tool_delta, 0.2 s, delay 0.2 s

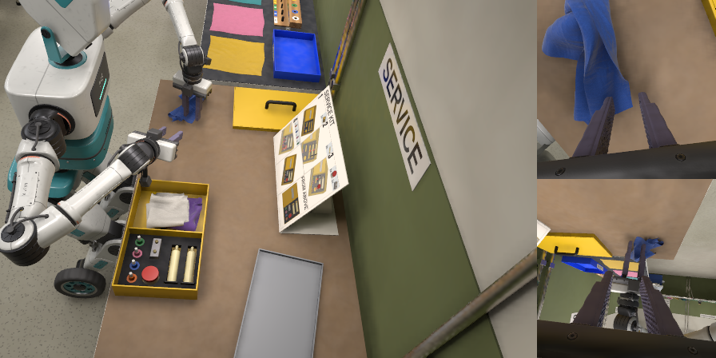R -174 941 922, 21 47 86, -97 0 24, 41. L -143 1101 1187, -2 100 1, 93 2 -36, 37. Base. Camera 1131, 10 77 63, 99 -13 0

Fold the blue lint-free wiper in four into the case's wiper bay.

R500500500 L500500508501500500500 B500500500
